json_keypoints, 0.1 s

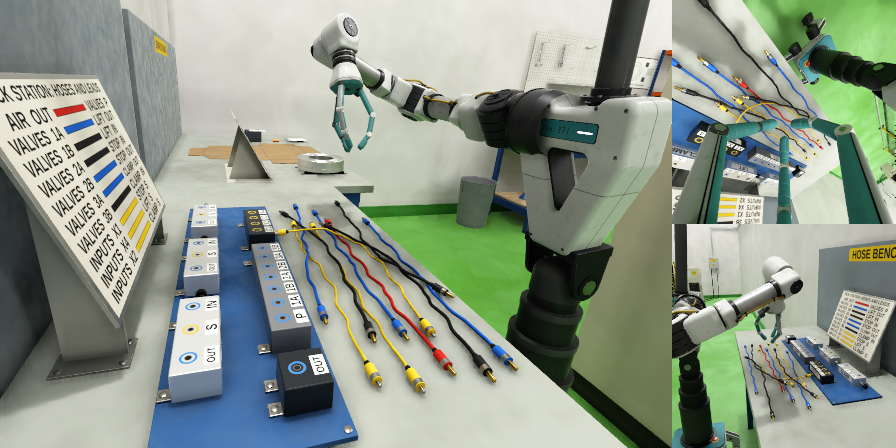R 369 -350 222, -2 44 -90, -31 85 43, 24, tips 0 -18 199, 16 10 200, -16 10 200. Base. Camera 682 523 354, -29 -89 -35, -96 29 6
{"arm": {"points": [371.7, -403.2, 329.0, 375.9, -368.6, 212.1, 362.2, -331.3, 230.9], "thumb": [0.0, -18.5, 199.2], "index": [15.6, 9.6, 199.8], "middle": [-15.6, 9.6, 199.8]}, "base": [0.0, 0.0, 0.000]}

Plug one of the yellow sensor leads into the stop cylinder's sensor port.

{"arm": {"points": [389.9, -372.2, 320.9, 390.8, -333.2, 205.3, 370.1, -299.8, 224.7], "thumb": [0.0, -18.4, 199.2], "index": [15.5, 9.7, 199.9], "middle": [-15.5, 9.7, 199.9]}, "base": [0.0, 0.1, 0.000]}
